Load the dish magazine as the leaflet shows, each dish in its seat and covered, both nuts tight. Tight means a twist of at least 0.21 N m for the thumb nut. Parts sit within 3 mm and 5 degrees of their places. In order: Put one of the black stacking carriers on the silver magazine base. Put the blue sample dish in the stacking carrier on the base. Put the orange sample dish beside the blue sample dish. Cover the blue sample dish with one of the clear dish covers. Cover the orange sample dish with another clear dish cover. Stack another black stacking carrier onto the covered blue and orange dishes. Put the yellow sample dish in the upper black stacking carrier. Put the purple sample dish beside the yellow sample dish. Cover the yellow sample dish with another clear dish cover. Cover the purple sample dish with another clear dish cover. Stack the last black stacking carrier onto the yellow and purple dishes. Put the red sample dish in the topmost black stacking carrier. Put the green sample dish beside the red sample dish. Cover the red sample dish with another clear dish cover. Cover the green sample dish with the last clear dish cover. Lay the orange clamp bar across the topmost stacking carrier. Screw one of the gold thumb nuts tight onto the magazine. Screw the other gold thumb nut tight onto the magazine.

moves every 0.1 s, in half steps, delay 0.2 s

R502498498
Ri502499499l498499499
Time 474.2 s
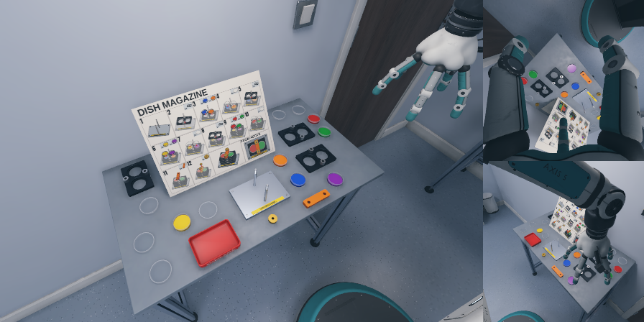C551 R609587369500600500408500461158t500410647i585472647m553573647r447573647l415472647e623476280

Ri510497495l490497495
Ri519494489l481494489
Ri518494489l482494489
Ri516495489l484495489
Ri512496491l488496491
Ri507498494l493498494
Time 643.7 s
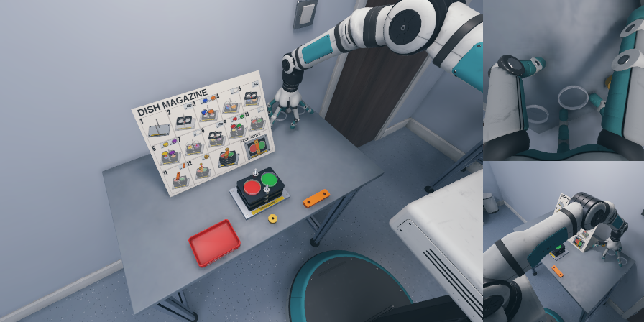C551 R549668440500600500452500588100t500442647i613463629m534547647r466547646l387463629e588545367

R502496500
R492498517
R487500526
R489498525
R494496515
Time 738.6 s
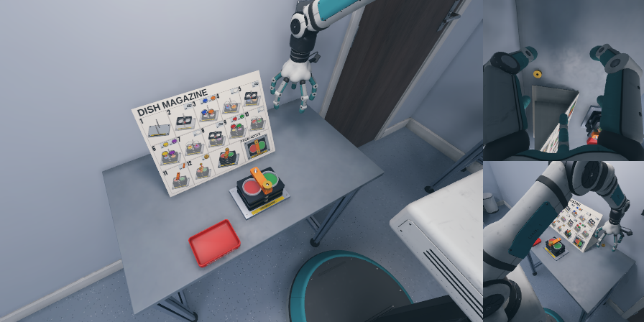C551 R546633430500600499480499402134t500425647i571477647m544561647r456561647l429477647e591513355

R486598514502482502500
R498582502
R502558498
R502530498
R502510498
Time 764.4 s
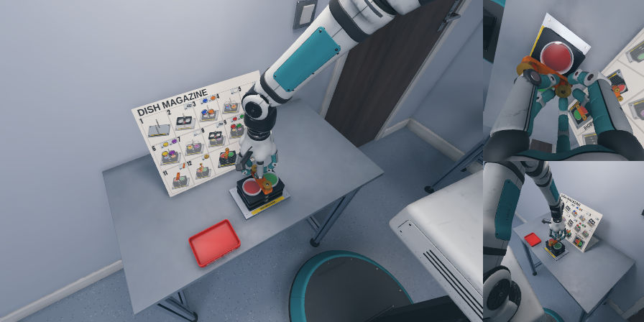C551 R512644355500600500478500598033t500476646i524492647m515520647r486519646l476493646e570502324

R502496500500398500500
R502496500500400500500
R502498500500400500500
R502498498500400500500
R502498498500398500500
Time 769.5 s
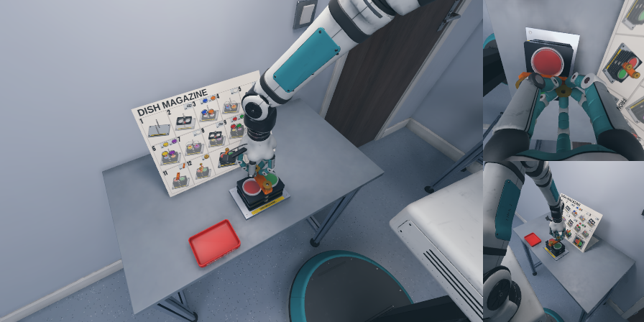C551 R513644355500600500540500592022t500482647i518494646m512516647r490515647l482494646e570502323

R502498500500602502500
R502498500500602500500
R502498500500600500500
R502498500500588500500
R502496500500550500500
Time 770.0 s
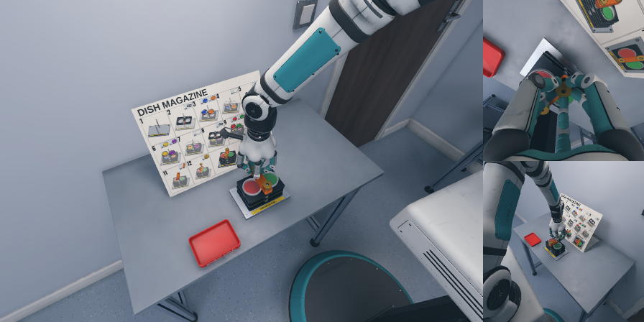C551 R513644355500600500598500518021t500481647i518494646m512515647r490515646l482494646e570502324

hold
hold
R502498500500500502500
Rm490486491r507487492
Rt500508496i491503495m493491495r505491495l510503495
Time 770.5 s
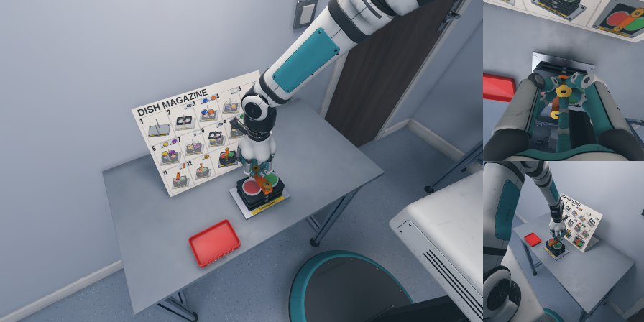C551 R512644355500600500597500478021t500481647i518494646m512515647r490515646l482494646e569502324

R502496500500498500500t500502499i498501499m498498499r501498499l502501499
R502496500500496500500t500499500i501500500m501500500r500501500l499500500
R502498498500494500500m501500500
R502498498500480500500t500499500i501499500m501500500r500500499
R504498500500444500500m501500499r500500499l499500499
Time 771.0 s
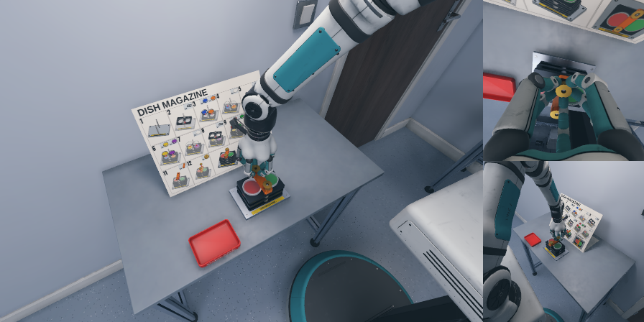C551 R512644355500600500598500479024t500480647i519494647m512517648r489516647l481494647e570502324

R504498500500412500500t500496499i503498499m502502499r498503499l496499499
R502498500500400500500i504498499m502503499r498504499l496499499
R502498498500400500500t500497500m502503500r498504500l497499500
R504498498500400500500i501500500r499502500
R504498500500398500500i500500501m500501500r499500501
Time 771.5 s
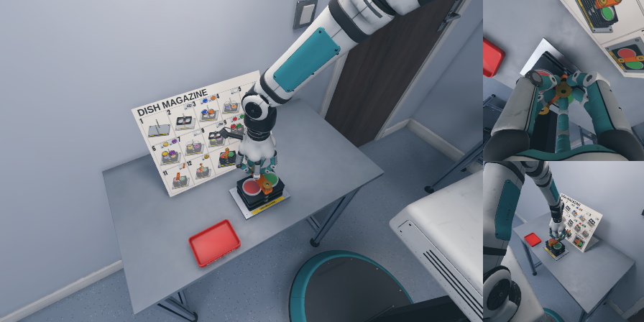C551 R512644356500600500593500537030t500477646i522493646m514518647r487518646l478493646e570502324

R502498500500398500500l500500501
R502498500500400500500
R502498498500400500500
R504498498500398500500
R504498500500398500500
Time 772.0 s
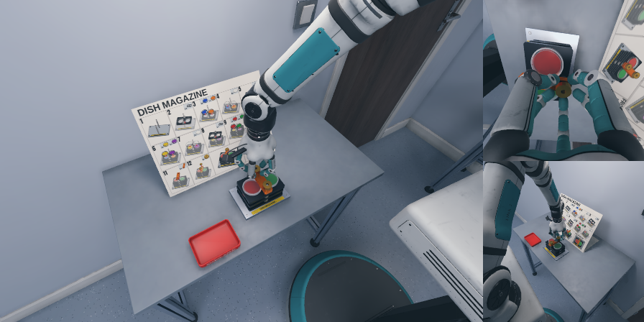C551 R512644355500600500523500597033t500476647i524492647m515520647r485520647l477492647e569502324

R502496500500400500500
R502498500500400500500
R502498500500398500500
R502498500500398500500
R502498498500400500500
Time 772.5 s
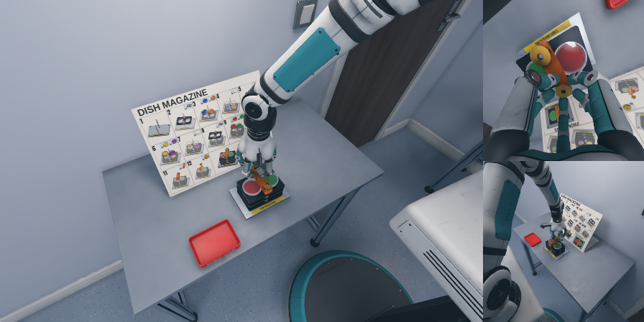C551 R512644355500600500433500574033t500476647i523492647m515520647r485520647l477493647e570502323

R504498498500400500500
R504498498500400500500
R502496500500398500500
R502498500500398500500
R502498500500400500500
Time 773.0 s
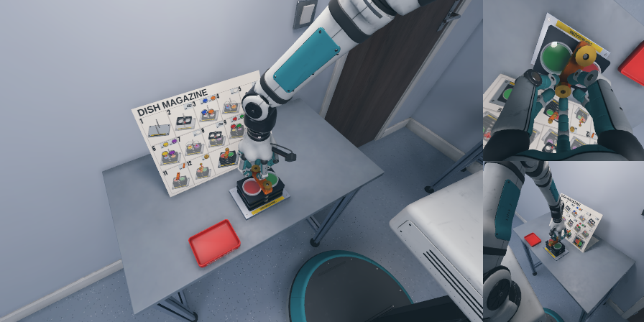C551 R513644355500600500401500487033t500476647i523492647m515520647r485520647l477493647e570502324

R504498500500400500500
R504498498500398500500
R502498498500398500500
R502498500500400502500
R502498500500400502500
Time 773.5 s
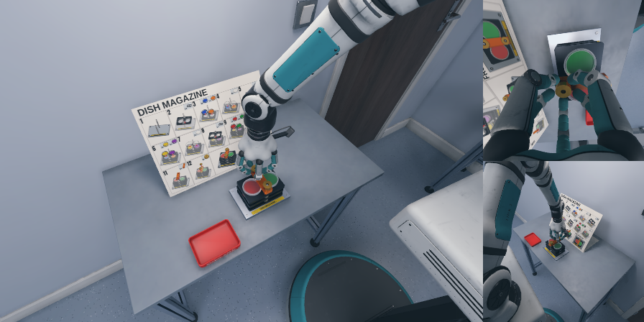C551 R513644355500600500455500411033t500476647i523492647m515520647r485520647l477493647e570502324

R504496500502398500500
R502496498502398500500
R502498498500402500500
R502498500500434500500
R504498500
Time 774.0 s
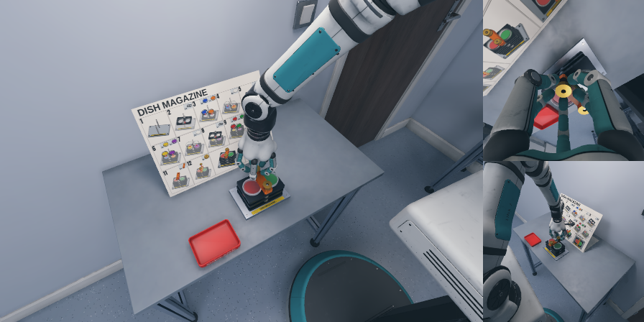C551 R513644356500600500540500408033t500476647i523492647m515520647r485520647l477493647e570502323

R504498500500496500500
hold
Rt500502500i499501500m499499500r501499500l502500500
R502498498500502502500t500505500i495502500m497496500r503496500l505502500
R502498498500504502500t500506500l505502500
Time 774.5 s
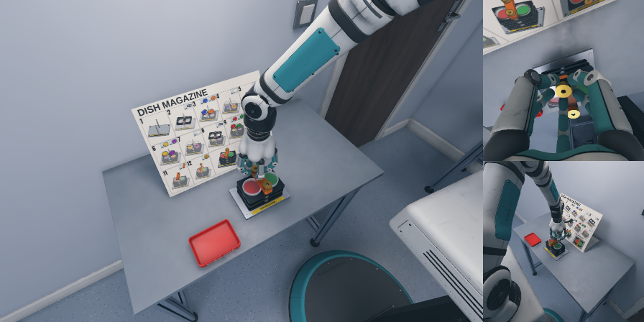C551 R513644356500600500572500431033t500476647i523492647m515520647r485520647l477493647e569502324

R502498500500506500500t500506500i494502500m497496500r503496500l506502500
R502498500500510500500t500502500i499500500m497495500r503496500l506502500
R504498498500540500500t500500499i499500499m499499500r502498500l501500499
R504498498500578500500t500505497i492502496m496495496r504495497l507501496
R504498500500596500500t500510495i486505493m492491493r506491494l513503493
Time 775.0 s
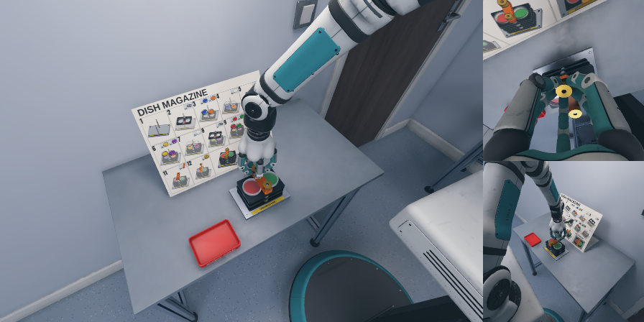C551 R512644355500600500565500424024t500481648i520494648m512516648r489516647l481495648e570502324

R502498500500600500500t500514493i483506491m489488491r508488491l517505490
R504498500500602500500t500513494
R504496498500602500500t500512494m490488492r508488492l517503491
R504496498500602500500i485504492
R502496498500602502500i485503492
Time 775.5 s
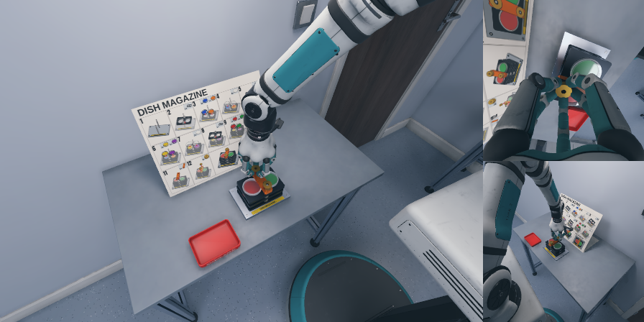C551 R512644356500600500479500402021t500482647i518495647m511515646r489515646l482496647e569502324

R502496498500600502500
R502496498500600500500
R502496498500602500500
R502496498500602500500
R502496498498600502500
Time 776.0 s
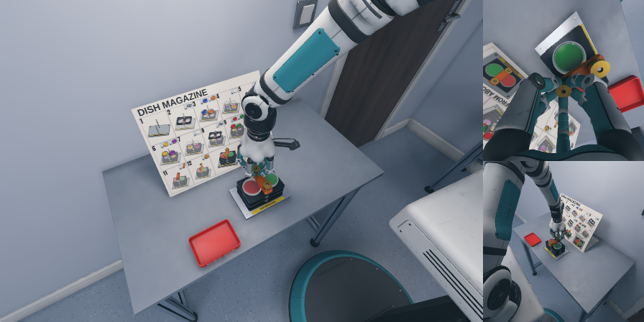C551 R512644356500600500408500461021t500482647i518495647m511515646r489515646l482495647e569502323

R502496498500600502500
R502496498500602500500i485503492m491489492l518502490
R502496498500602500500
R502496498500602502500
R502496498500600502500
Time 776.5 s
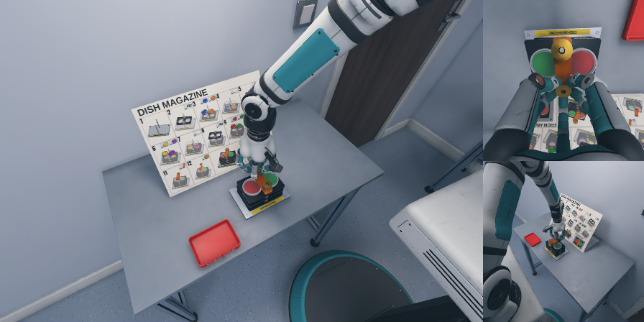C551 R513644356500600500411500546021t500482647i518495646m511515646r489515646l482495647e569503323

R502496498500600502500
R502496498500602502500
R502496498500602500500i485502492
R502496500500602500500
R502496500500602502500
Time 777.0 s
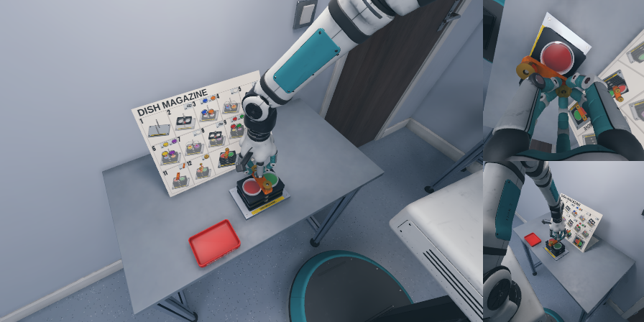C551 R513644355500600500487500599021t500482647i518495646m511516646r489515646l482495647e569502323

R502496498500600502500
R502496498500600500500
R502496498500602500500
R502496500500602502500
R502496500500600502500
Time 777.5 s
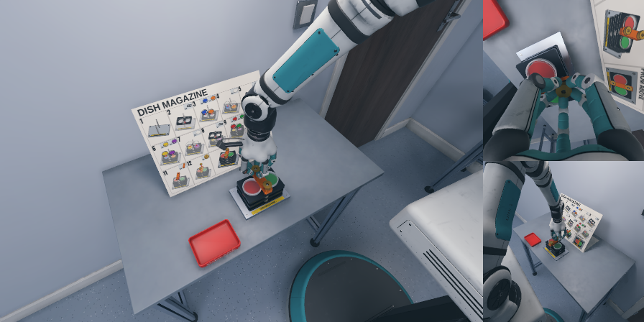C551 R513644355500600500580500559021t500482647i518495647m511515646r489515646l482495647e569503324

R502496500500600500500i484501492m490489492r509488492l518501490
R502496500500582500500
R502496498500542500500
hold
hold
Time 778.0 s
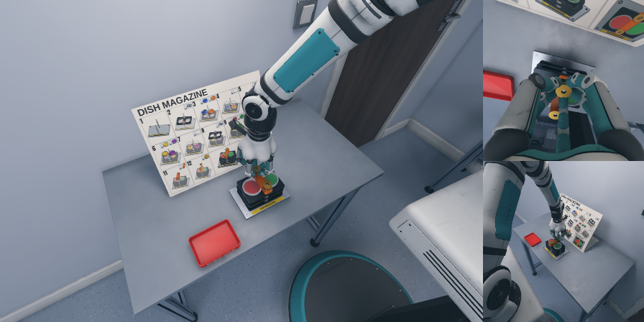C551 R512644355500600500598500479021t500482647i518495647m511515646r489515646l482495647e569503324

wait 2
Rt500506497i491501496m494494496r505493496l510501495
R502496500500496500500t500501500i499500500m499499500r500499500l501500500
R502496500500494500500t500499500i501500500m500501500r500501500l499500500
R502498500500486500500r500501500
R504498500500452500500t500499499i500499499m501500499r500501499l500499499
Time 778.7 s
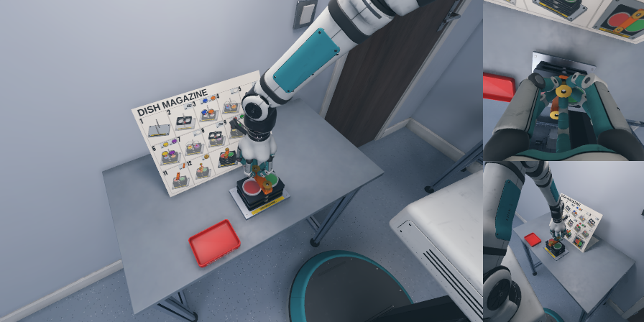C551 R512644355500600500598500480023t500481647i519495647m512516647r488515647l481495647e569503324

R504498498500416500500i501499499m501500499l499499499
R504498498500402500500t500495499i504498499m503503499r498503499l496498499
R502498500500400500500i504498500m503503500r498503499l496499500
R502498500500398500500t500497500i502499500m502503500
R504498500500398500500m501501501r499501501
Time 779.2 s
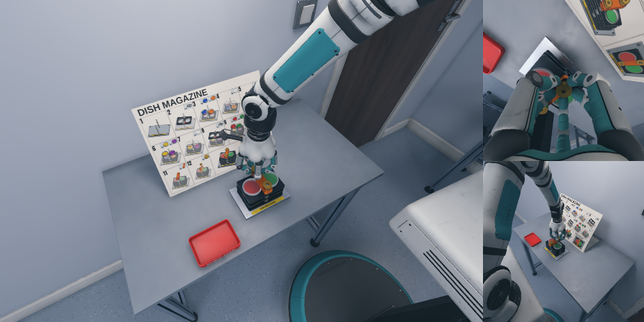C551 R512644355500600500591500542029t500477646i522494646m514518646r487518646l479493646e569503324

R504498498500400500500
R502498500500400500500m499500500
R502498500500398500500
R502498500500398500500
R504496498500400500500
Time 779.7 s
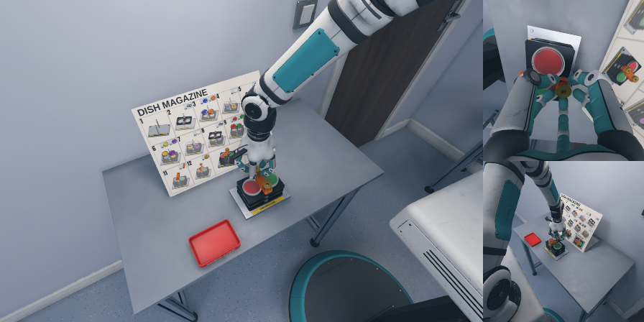C551 R512644355500600500526500596034t500476646i523493646m515520647r485520647l477493647e569503324

R504496498500400500500
R502498500500400500500
R502498500500398500500
R502498500500398500500
R502498498500400500500
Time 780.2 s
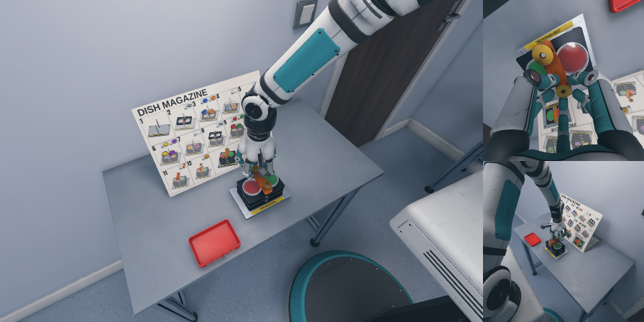C551 R512644355500600500428500570033t500476646i523493646m514520646r486520647l477493647e569502324

R502498498500400500500
R504498500500398500500
R504498500500398500500
R502498500500400500500
R502498498500400500500
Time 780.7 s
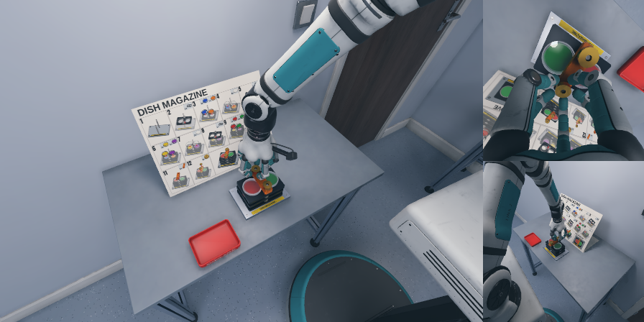C551 R513644355500600500402500480033t500476646i523493646m514520646r486520647l477493647e569503324

R502498498500398500500
R502496500500398500500
R504496500500400500500
R504498500500400502500
R502498498500400502500
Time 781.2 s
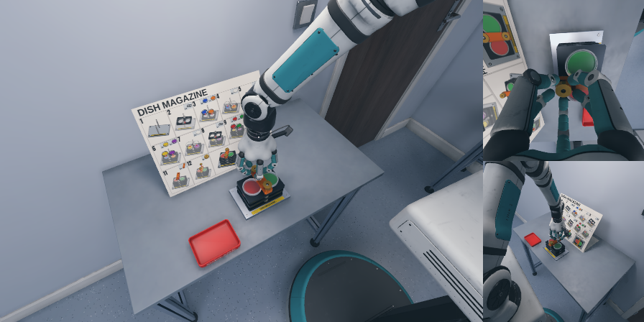C551 R512644356500600500461500408033t500476646i523493646m514520646r486520647l477493647e569503324

R502498498502398500500
R502498500502398500500
R504498500500400500500
R504498500500426500500
R502498500500468500500
